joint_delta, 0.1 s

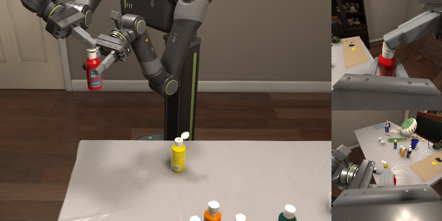R joints 74 -17 53 63 -96 -56, 551 235 1150, -29 81 -50, 94 34 0, 0. L joints 21 -2 135 -16 -86 5, 560 241 1078, 92 17 -35, 18 -98 0, 42. Torso joints 715. Camera 1137 1095 1575, -61 -58 -54, -70 72 1

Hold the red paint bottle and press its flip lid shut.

R496499499497502496500 L500500500500500500490
